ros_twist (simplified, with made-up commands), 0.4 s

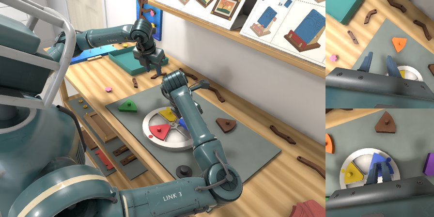R 530 -51 75, 46 -1 -89, -3 -100 0, 12. L 552 207 145, 39 17 -90, 39 -92 -1, 40. Base. Camera 29 -480 628, 51 60 -62, 79 -62 5

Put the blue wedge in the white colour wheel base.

right_twist: {linear: {x: 0.000, y: 0.001, z: -0.010}, angular: {x: 0.00, y: 0.01, z: 0.00}}
right_gripper: {position: 0.000}
left_twist: {linear: {x: 0.000, y: 0.000, z: 0.000}, angular: {x: 0.00, y: 0.00, z: 0.00}}
left_gripper: {position: 0.040}
cmd_vel: {linear: {x: 0.000, y: 0.000}, angular: {z: 0.000}}
